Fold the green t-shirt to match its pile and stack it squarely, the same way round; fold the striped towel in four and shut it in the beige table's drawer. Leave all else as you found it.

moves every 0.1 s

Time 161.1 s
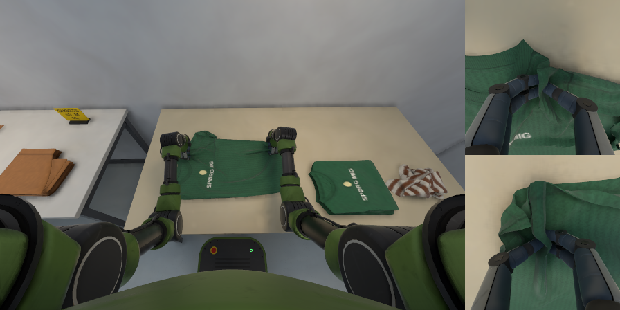C558 R556699382500600500521499402000t500494640i512507642m488508642e557651278 L436699373499600500514501599000t500508640i512491643m488491643e443653271 E500557

R501502497t500517491i500485494m500485494 L500502497t500481490
R501502497 L500502497
R501503496
Rt500518490i500485493 Li500516493m500516493
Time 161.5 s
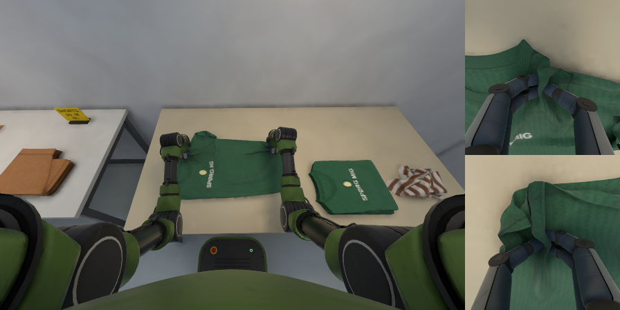C558 R556699381500600500521500402000t500494640i512507643m488507643e557651278 L436699373499600500514500599000t500507641i512491643m488491643e443654270 E500557

Rm500485493 L500502498
R500503498
Lt500480489
Li500517492
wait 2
R500500498 L500500498
R500494498e500492500 L500494498e500492499
R500484498e500483500 L500484499e500483500
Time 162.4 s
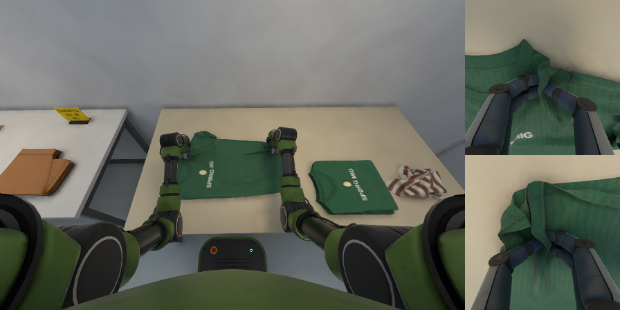C558 R556700381500600499521499402000t500494640i512507643m488507643e557652278 L436699372499600499514501599000t500507641i512491644m488491644e443654269 E500557

R500474499i500484493e500475500 L500473499m500517492e500475501
R500468499t500518490e500472501 L500467499e500472501
R500468499e500472501 L500467499e500472501
R500471499i500484492m500484493e500472502 L500471499e500472501
